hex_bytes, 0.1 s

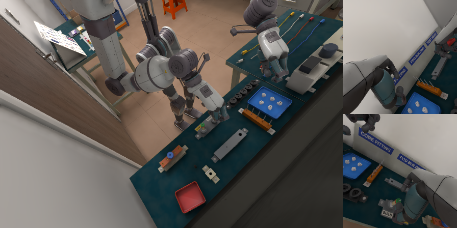R 40 587 336, 4 100 -6, 53 -7 -84, 25, tips 24 27 134, 25 89 135, 9 55 93. L 262 504 408, 15 90 -41, -10 43 90, 14, tips 24 -34 133, 26 -83 135, 9 -54 93. Camera 1470, -21 83 51, 97 24 0

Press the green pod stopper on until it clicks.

79784B73B800800800CC3800800800800800800800800800800800800800800800E17800800800800800800800800800
